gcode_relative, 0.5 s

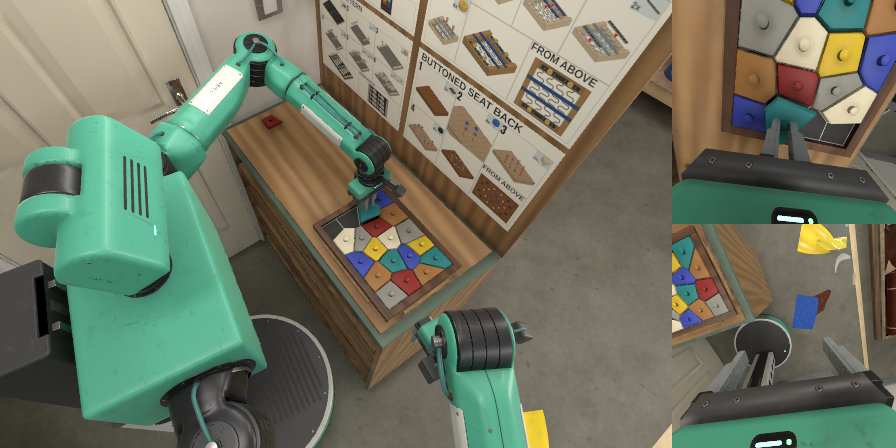R 403 -288 297, 0 0 -100, 0 -100 0, 110. L 540 183 79, 1 1 -100, -98 -21 -1, 13. Base. Camera 215 -320 965, 21 47 -86, 90 -44 -2

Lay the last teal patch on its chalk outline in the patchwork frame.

T2 G91 G1 X0.4 Y0.8 Z-25.7 A0.0 B0.2 C0.0 S26.6
